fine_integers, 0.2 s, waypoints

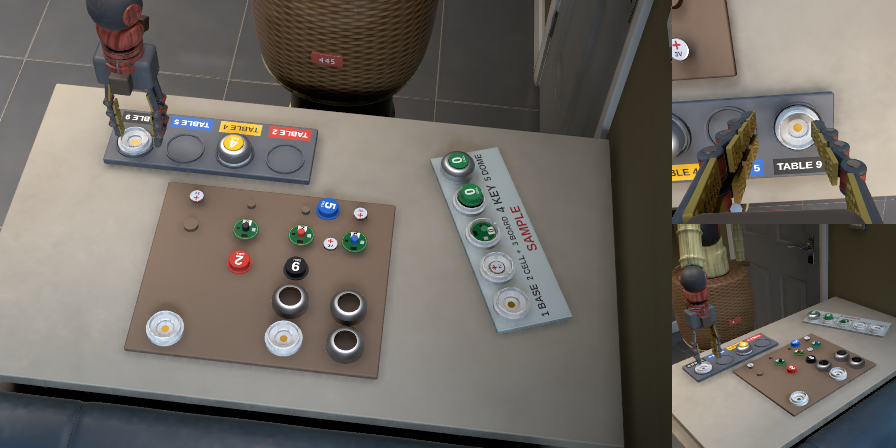R 493 -272 76, 0 0 -100, 4 -100 0, 57. Base. Camera 1612 243 1426, -59 -9 -80, -18 98 2
49278,-27204,7609,-31391,-625,18,5690,0,0,0

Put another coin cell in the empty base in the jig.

52664,-22401,8447,-31382,-762,33,5690,18,0,-1
